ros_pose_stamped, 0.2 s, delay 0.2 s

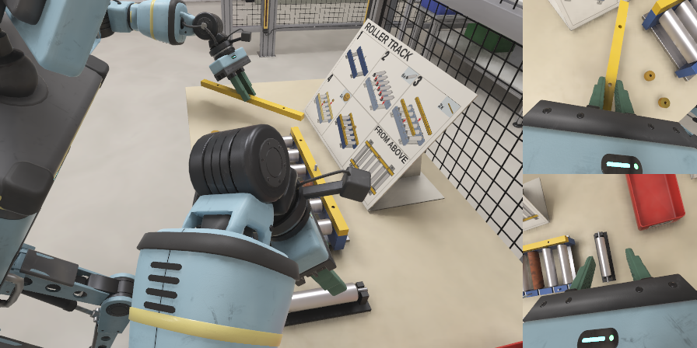R 549 -203 176, 53 6 -85, 10 -99 0, 55. L 499 453 65, 50 -41 -77, -63 -78 1, 18. Base. Camera 425 -473 564, 10 76 -65, 99 -10 4
right_pose: {position: {x: 0.5493, y: -0.2029, z: 0.1762}, orientation: {x: -0.960, y: -0.048, z: -0.277, w: 0.016}}
right_gripper: {position: 0.0550}
left_pose: {position: {x: 0.4985, y: 0.4530, z: 0.0650}, orientation: {x: 0.888, y: -0.310, z: 0.320, w: 0.116}}
left_gripper: {position: 0.0177}
base: {forward: 0.0000, left: 0.0000, turn_left: 0.000}

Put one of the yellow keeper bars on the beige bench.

right_pose: {position: {x: 0.5493, y: -0.2029, z: 0.1765}, orientation: {x: -0.960, y: -0.048, z: -0.277, w: 0.015}}
left_pose: {position: {x: 0.4987, y: 0.4530, z: 0.0191}, orientation: {x: 0.898, y: -0.279, z: 0.324, w: 0.105}}
left_gripper: {position: 0.0104}
base: {forward: 0.0001, left: 0.0000, turn_left: 0.000}
